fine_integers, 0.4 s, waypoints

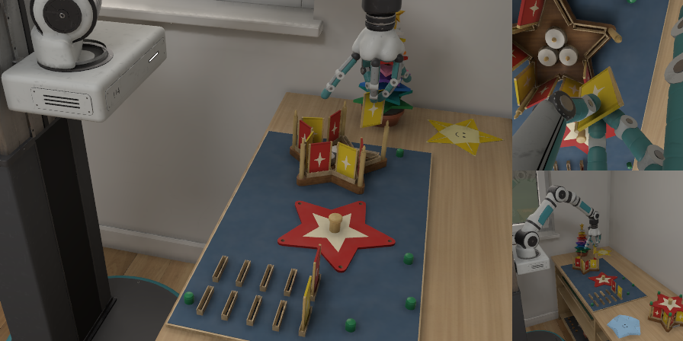R 636 218 976, 4 -1 -100, 59 -81 4, 4, tips 0 -9 147, 102 -33 138, 7 8 147, -7 8 146, -102 -34 138. Base. Camera 691 -1012 1561, -21 81 -54, 97 25 0
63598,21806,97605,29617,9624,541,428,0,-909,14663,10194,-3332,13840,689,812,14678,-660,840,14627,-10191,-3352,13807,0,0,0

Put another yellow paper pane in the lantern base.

64211,24007,96580,28897,11533,656,0,0,-619,14456,10615,-3462,13419,394,541,14477,-422,631,14470,-10236,-3327,13774,5,-1,0
